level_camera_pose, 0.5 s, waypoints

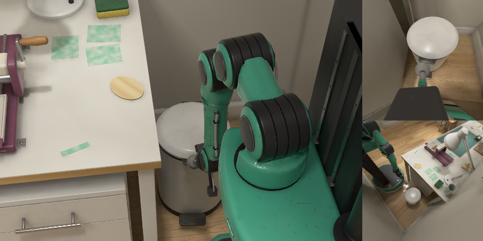R 46 1453 1112, -18 80 57, 96 1 28, 40. Camera 1880, 0 75 66, 100 0 0
R511863528482580557596501528040

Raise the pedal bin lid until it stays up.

R511879528482580557596501528040
